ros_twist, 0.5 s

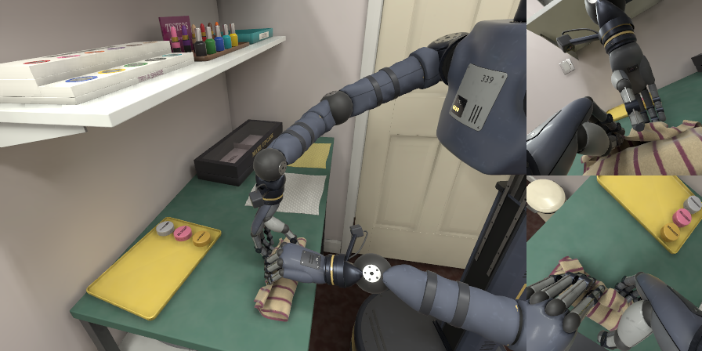R 534 120 517, -56 22 -80, 79 -13 -59, 64, tips 15 7 124, 21 86 125, 4 86 125, -13 86 122, -27 89 109. L 557 165 511, 62 -30 -72, -75 4 -66, 0, tips 15 -40 125, 24 -49 125, 4 -47 125, -13 -47 122, -28 -49 110. Base. Camera 524 623 1021, 8 -86 -50, -100 -6 -6

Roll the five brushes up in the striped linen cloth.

right_twist: {linear: {x: 0.007, y: -0.004, z: -0.005}, angular: {x: 0.04, y: -0.02, z: 0.00}}
right_gripper: {position: 0.035}
right_thumb: {thumb_x: 0.000, thumb_y: 0.027, thumb_z: 0.000}
right_index: {index_x: 0.000, index_y: -0.030, index_z: 0.000}
right_middle: {middle_x: 0.000, middle_y: -0.030, middle_z: 0.000}
right_ring: {ring_x: 0.000, ring_y: -0.030, ring_z: 0.000}
right_little: {little_x: 0.000, little_y: -0.026, little_z: 0.000}
left_twist: {linear: {x: 0.007, y: 0.001, z: 0.007}, angular: {x: 0.00, y: 0.00, z: 0.00}}
left_gripper: {position: 0.036}
left_thumb: {thumb_x: -0.004, thumb_y: 0.091, thumb_z: 0.018}
left_index: {index_x: 0.005, index_y: -0.077, index_z: 0.011}
left_middle: {middle_x: -0.001, middle_y: -0.068, middle_z: 0.006}
left_ring: {ring_x: -0.002, ring_y: -0.054, ring_z: 0.001}
left_little: {little_x: -0.003, little_y: -0.052, little_z: 0.000}
cmd_vel: {linear: {x: 0.000, y: 0.000}, angular: {z: 0.000}}
